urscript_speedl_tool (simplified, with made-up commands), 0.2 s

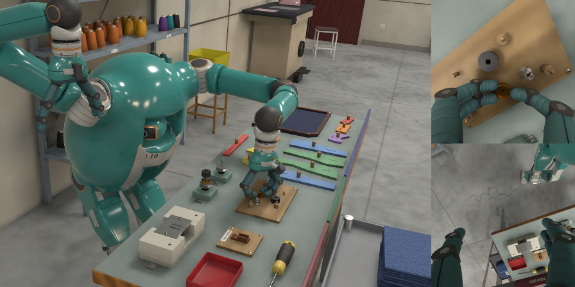R -307 369 981, 0 100 0, 65 0 76, 126, tips 0 -75 146, 12 74 147, -12 74 147. L 164 638 1148, 0 100 -1, -87 -1 -50, 18, tips 0 19 129, 12 -16 130, -12 -15 130. Base. Camera 1495, 2 39 92, 100 -6 0

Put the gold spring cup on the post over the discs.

right: speedl(in_tool([0.000, 0.000, 0.000, 0.00, 0.00, 0.00]), a=5)
right: rq_move(0)
right: set_thumb([0.000, 0.000, 0.000])
right: set_index([0.000, 0.000, 0.000])
right: set_middle([0.000, 0.000, 0.000])
left: speedl(in_tool([0.000, 0.001, -0.020, 0.00, 0.00, 0.00]), a=5)
left: rq_move(250)
left: set_thumb([0.000, 0.000, 0.000])
left: set_index([0.000, 0.000, 0.000])
left: set_middle([0.000, 0.000, 0.000])
set_base([0.000, 0.000, 0.00])
